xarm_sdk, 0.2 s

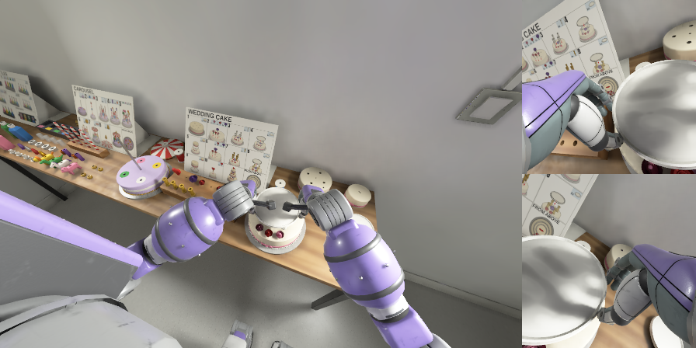R 430 4 127, 2 10 -99, 99 10 3, 37, tips 13 21 124, 23 74 125, 6 73 125, -10 41 65. L 390 165 127, 6 -8 -100, -93 -37 -3, 38, tips 16 -20 124, 24 -73 126, 6 -73 125, -10 -40 66. Base. Head 20 48. Camera 99 27 635, 63 23 -74, 34 -94 0
right.set_servo_cartesian([429.7, 4.4, 127.3, 178.2, -5.8, 95.9])
right.set_gripper_position(329)
right.move_thumb(12.7, 21.3, 124.0)
right.move_index(23.0, 74.1, 125.4)
right.move_middle(6.1, 72.7, 125.4)
right.move_ring(-10.2, 40.7, 65.0)
left.set_servo_cartesian([389.5, 165.0, 127.0, -178.5, -5.5, -68.3])
left.set_gripper_position(333)
left.move_thumb(16.0, -20.3, 124.4)
left.move_index(24.2, -72.7, 125.6)
left.move_middle(6.0, -73.0, 125.2)
left.move_ring(-9.8, -40.4, 66.1)
base.move(0.0, 0.0, 0.0)
head.move(20.1, 48.1)

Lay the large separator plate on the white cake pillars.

right.set_servo_cartesian([430.2, 3.3, 127.4, 177.6, -5.4, 95.9])
right.set_gripper_position(321)
right.move_thumb(14.6, 21.0, 124.3)
right.move_index(24.1, 72.5, 125.3)
right.move_ring(-10.2, 40.7, 65.1)
left.set_servo_cartesian([389.7, 164.4, 126.5, -178.5, -5.5, -68.3])
left.set_gripper_position(302)
left.move_thumb(19.7, -22.6, 124.1)
left.move_index(25.1, -70.5, 125.6)
left.move_middle(5.9, -73.7, 125.2)
left.move_ring(-9.8, -40.5, 65.6)
base.move(-0.1, 0.1, 0.0)
